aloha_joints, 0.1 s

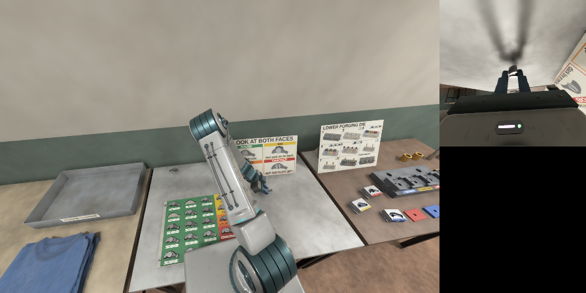R joints -16 56 -34 124 -35 21 139, 385 -229 32, -26 -61 -75, 92 -39 0, 20. Torso joints 571. Base. Camera 4 130 787, 71 -18 -68, -24 -97 0
[-0.279, 0.984, -0.593, 2.158, -0.603, 0.366, 2.430, 0.18, 0.571, 0.000, 0.000, 0.000]

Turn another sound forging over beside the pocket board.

[-0.287, 0.951, -0.587, 2.166, -0.647, 0.410, 2.350, 0.17, 0.571, 0.000, 0.000, 0.000]
